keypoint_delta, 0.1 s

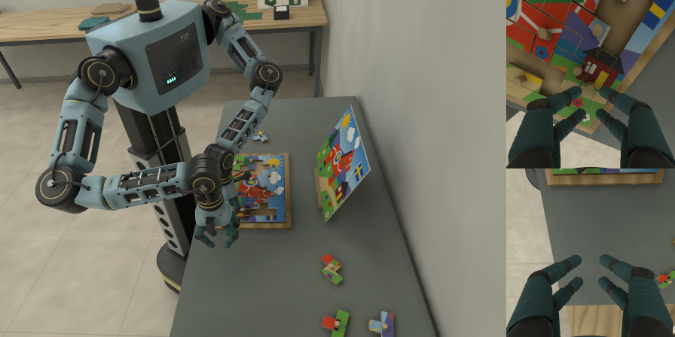R -138 686 510, 1 100 0, 100 -1 -7, 24, tips 18 -20 131, 19 20 131, -19 19 131, -19 -19 131. L -145 811 716, -1 100 1, 43 1 -90, 23, tips 19 19 131, 19 -20 131, -19 -15 130, -19 15 130. Base. Camera 855, -5 67 74, 100 8 0

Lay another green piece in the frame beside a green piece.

R485498495492500502501501499t500500500i500500500m500500499r500500500 L504451502502501495498501503t500501500i500500500m500495501r500503501 B500500500
